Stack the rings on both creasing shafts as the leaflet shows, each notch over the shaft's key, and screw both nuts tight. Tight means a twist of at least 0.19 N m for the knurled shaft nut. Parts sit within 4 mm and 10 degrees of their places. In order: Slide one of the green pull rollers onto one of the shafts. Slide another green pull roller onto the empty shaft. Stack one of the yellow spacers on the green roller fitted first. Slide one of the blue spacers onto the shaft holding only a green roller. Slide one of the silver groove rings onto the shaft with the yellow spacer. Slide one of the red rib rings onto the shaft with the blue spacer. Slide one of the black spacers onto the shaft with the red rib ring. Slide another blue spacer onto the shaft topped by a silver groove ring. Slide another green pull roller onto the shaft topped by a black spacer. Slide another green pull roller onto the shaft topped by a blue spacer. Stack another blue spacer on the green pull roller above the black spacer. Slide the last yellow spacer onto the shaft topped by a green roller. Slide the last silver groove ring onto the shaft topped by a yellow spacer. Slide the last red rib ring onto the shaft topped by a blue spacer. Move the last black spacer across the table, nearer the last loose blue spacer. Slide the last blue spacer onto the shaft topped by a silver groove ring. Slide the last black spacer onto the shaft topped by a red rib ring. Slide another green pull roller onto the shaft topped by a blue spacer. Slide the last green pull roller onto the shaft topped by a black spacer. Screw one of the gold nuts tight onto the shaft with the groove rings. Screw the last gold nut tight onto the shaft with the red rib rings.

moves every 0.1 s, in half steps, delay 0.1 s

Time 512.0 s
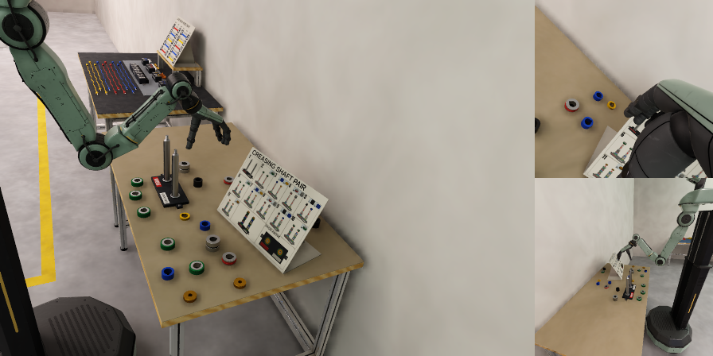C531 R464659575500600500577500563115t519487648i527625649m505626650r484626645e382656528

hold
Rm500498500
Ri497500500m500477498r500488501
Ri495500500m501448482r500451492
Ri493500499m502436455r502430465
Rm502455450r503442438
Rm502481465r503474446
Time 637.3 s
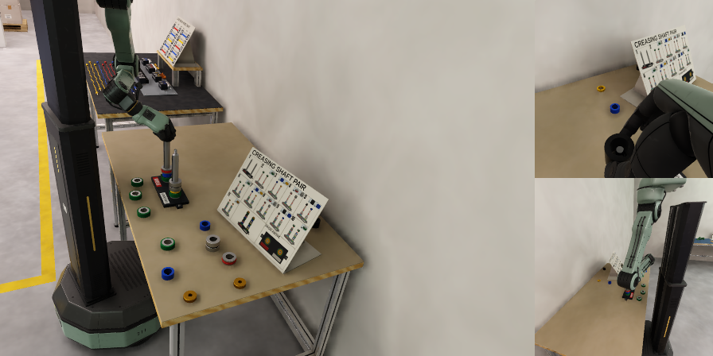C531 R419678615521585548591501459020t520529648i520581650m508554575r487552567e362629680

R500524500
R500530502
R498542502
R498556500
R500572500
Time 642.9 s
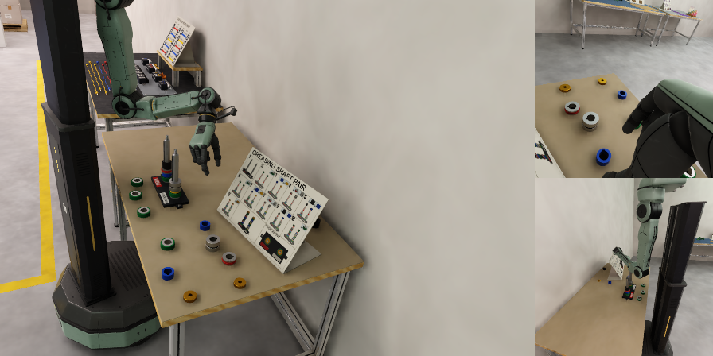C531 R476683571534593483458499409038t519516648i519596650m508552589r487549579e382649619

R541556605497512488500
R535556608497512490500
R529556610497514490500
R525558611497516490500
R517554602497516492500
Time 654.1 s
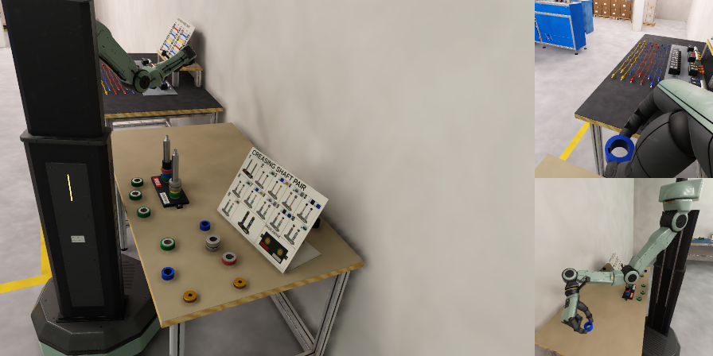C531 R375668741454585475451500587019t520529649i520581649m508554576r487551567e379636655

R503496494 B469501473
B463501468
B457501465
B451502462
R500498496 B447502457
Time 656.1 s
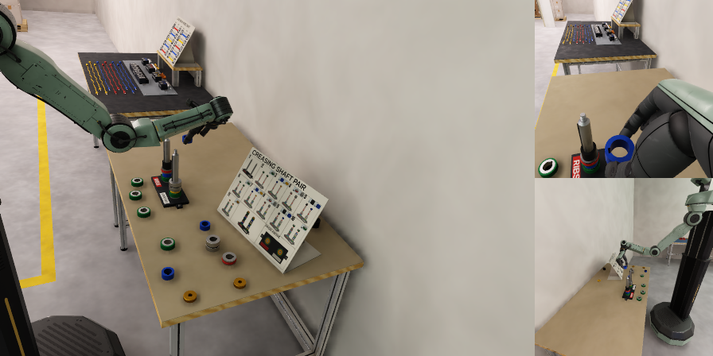C531 R445667592448585505509499600019t520529649i520581649m508554576r487551567e401636520

R499502506 B491500494
R499502506
hold
hold
hold
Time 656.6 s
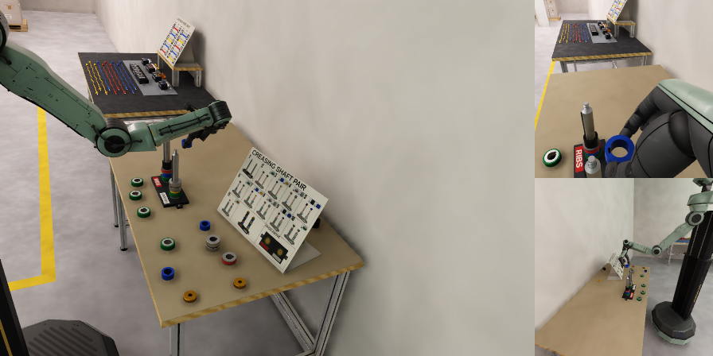C531 R446668588448585506510500599019t520529649i520581649m508554576r487551567e400636518

hold
hold
hold
hold
R476506499
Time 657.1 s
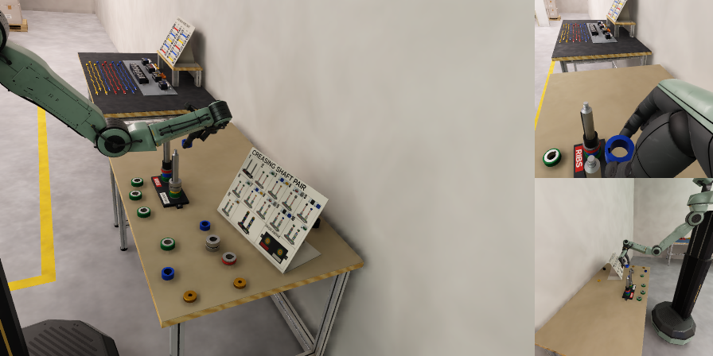C531 R446668588448585506510500599019t520529649i520581649m508554576r487551567e400636518

R454512497
R450518495
R458518496
R476522499
R492526501
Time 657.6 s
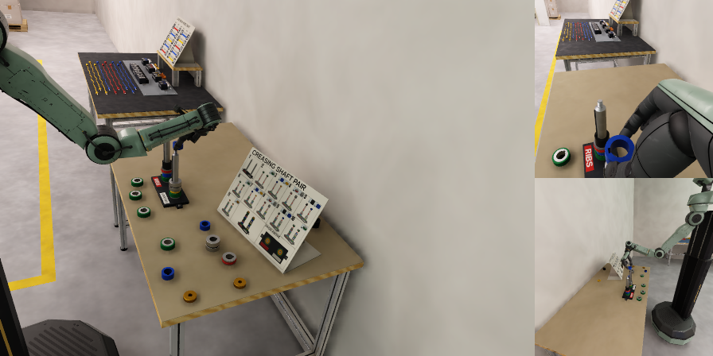C531 R435672587449586506511500599019t520529649i520581649m508554576r487551567e391644515

R498526500500500502500
R500522500
R500518500
R498520500
R500520500
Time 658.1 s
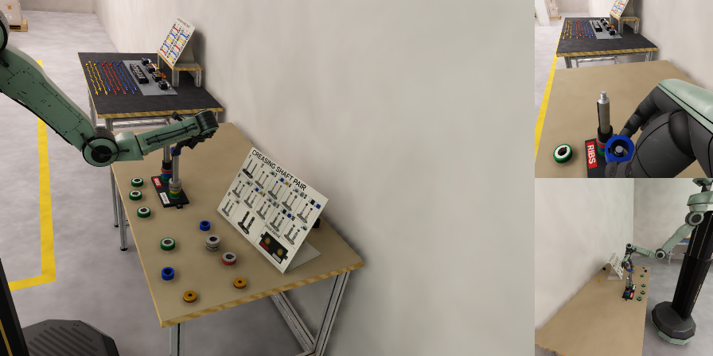C531 R435678587448585506510500599019t520529649i520581649m508554576r487551567e390645515

R500522500
R500526500
R500534500
R500548500
R500560500
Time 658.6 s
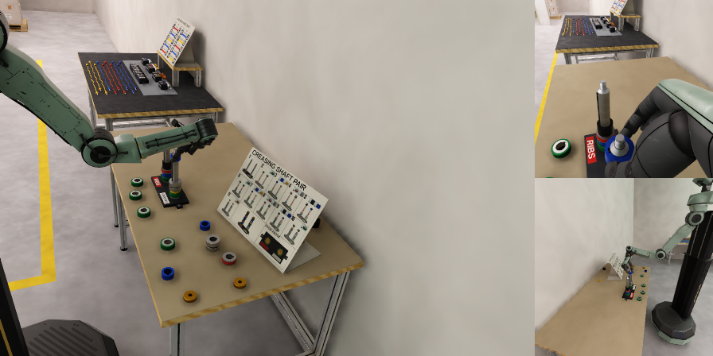C531 R435686587448585506510500599019t520529649i520581649m508554576r487551567e390645514

R500570500
R500576500
R500568500t501519495i502483496
R500552500
R500534500
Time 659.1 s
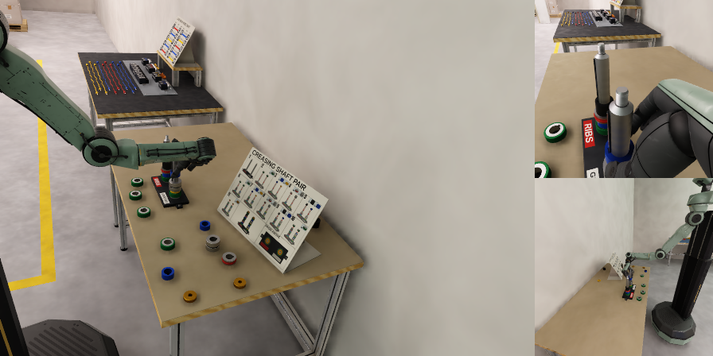C531 R435705587447585506510500599019t520529648i520581650m508554576r487551567e391644515

R500518500
R500506500
hold
hold
Rt501509498i501491498
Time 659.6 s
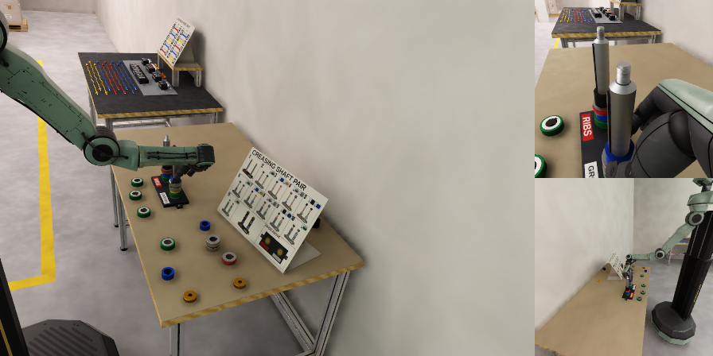C531 R435708587448585506511500599020t520529648i520581650m508554576r487551567e391644515

R500500500t500499500i500499500
Ri500501500
hold
Rt500500499i500501500
Rt500499500i500501500
Rt500495500i500505500m500500501r500500501
R512494499t500492501i500510500m500499506r500498506
R533486495t500490501i500511500m500499507r500497508
R545476475500508502500t500489500i500511500m500500507r500497508
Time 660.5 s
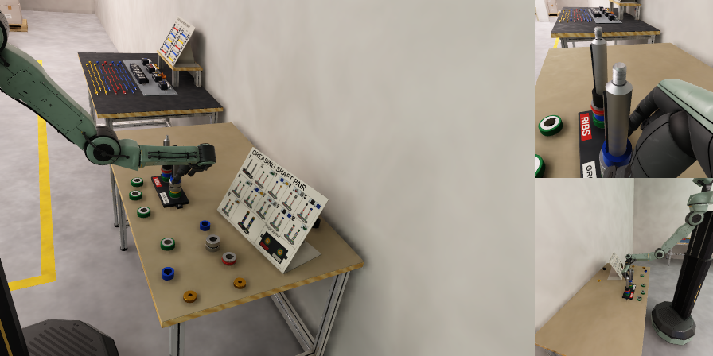C531 R438707587448585506510500599034t520520649i520593650m508553581r487549572e394642516

R546468444500516504500t500492500i500508500m500500507r500499506
R524472428500520504500m500499506r500500504
R494480427502520504500r500501503
R473488429502518504500m500500502r500500502
R459492433500516504500r500500501
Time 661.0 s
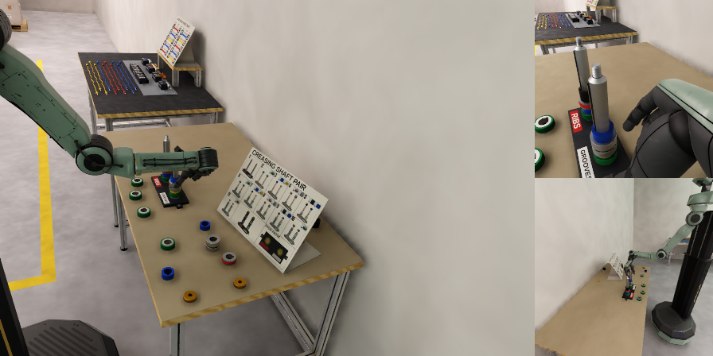C531 R442701569447583516528499596046t520511649i520600650m508552589r487548579e386649504

R438496437500514504500
R422500440502510504500
R405502444500506504500
R390504452500502502500
R383510462
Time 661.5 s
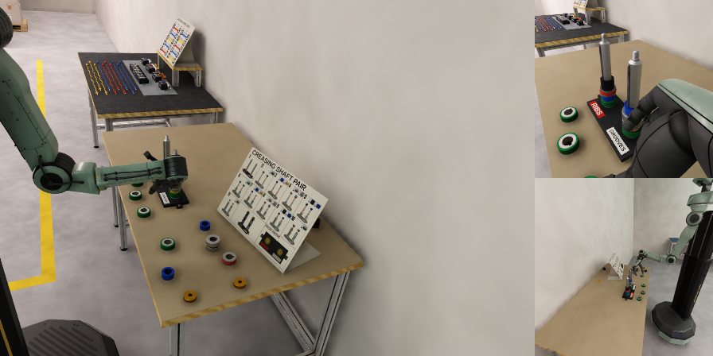C531 R420700554448583521537499593046t520511649i520601650m508553589r487548580e358661493

R380514471498496500500
R381516486498494500500
R389520502498494500500
R427528541498496498500
R478534578
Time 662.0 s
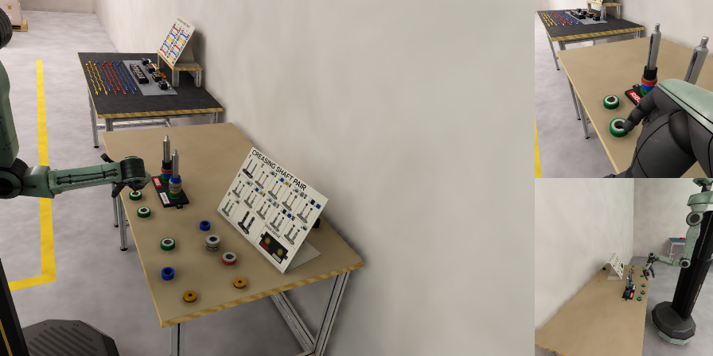C531 R391705553450584518534500594046t520511649i520601650m508553589r487548580e332662487

R524536595500498498500
R555534594500502498500
R558534584
R545534569500504498500
R523532545
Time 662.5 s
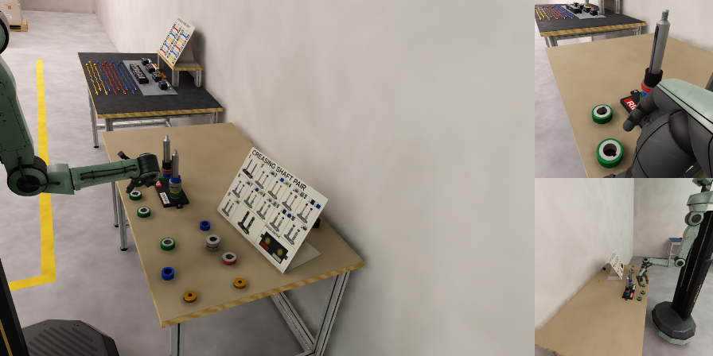C531 R401715576450585517534501594046t520512649i520601650m508553589r487548580e349662494

R507528525
R501516512
R502504504
hold
hold
R490516503502500498500t500502500i500499500
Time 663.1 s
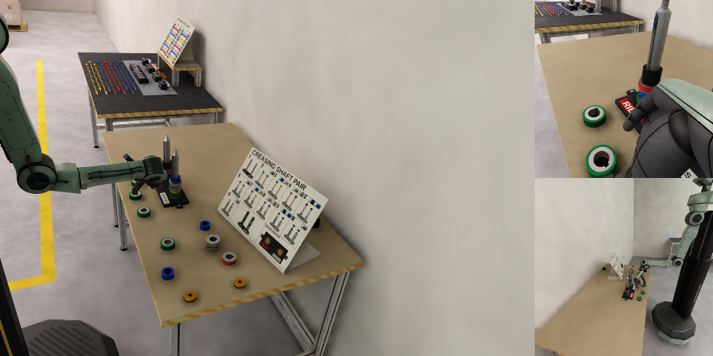C531 R402719580451585518535501594046t520512649i520601650m508553589r487548580e350662496

R479534508t500505500i500496500
R475544509
R475544509t500505500i500496500
R477536508t500504500i500495500
R485526505t500504500i500495500
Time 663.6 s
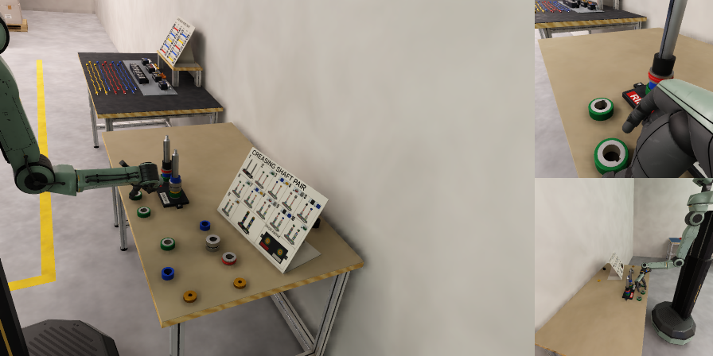C531 R397729582451585518535500594038t520517649i520596650m508553589r487548580e348662495

R494512501t500504500i500495500
Rt500504500i500495500
R500500500t500504500i500495500
Rt500504500i500495500
Rt500504500i500498500
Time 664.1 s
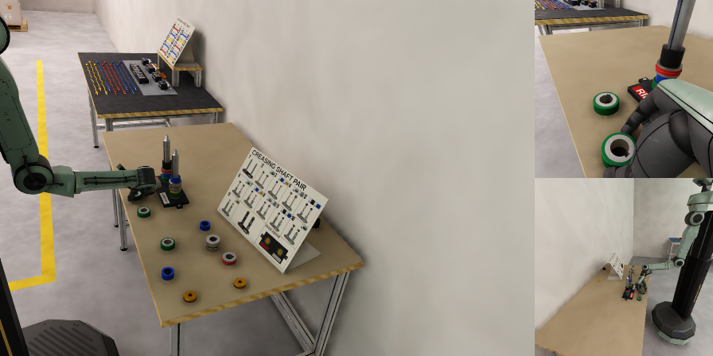C531 R395731582451585519535500594028t520523649i520588650m508553589r487548580e348662495

Rt500504499i500495499
Rt500512497i501487497m500500498r500500497
Rt501520496i503479495m500500496r500500496
R500496502500502500500t501523495i503477494
R500476502m500500496r500500496
R502452500500504500500t502523495m500500496
R506432505500518498500m500500496r500500497
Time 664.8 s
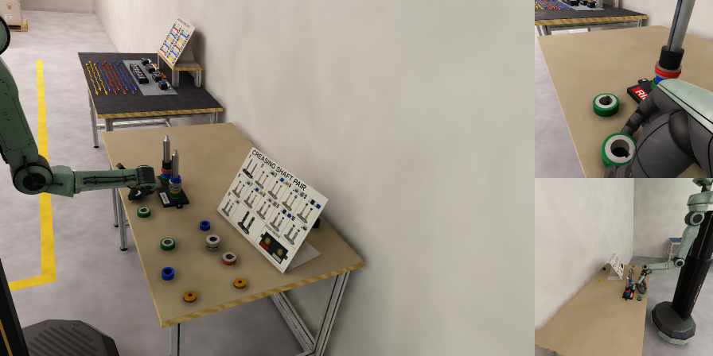C531 R395728583452585519536500593026t519524648i520586650m508553584r487548574e346662494

R509422511500532498500m500500496r500501497
R510428517498542498500
R512438521498548500500m500500497r500501497
R512444521498548500500m500500497r500501497
R512446519498546498500
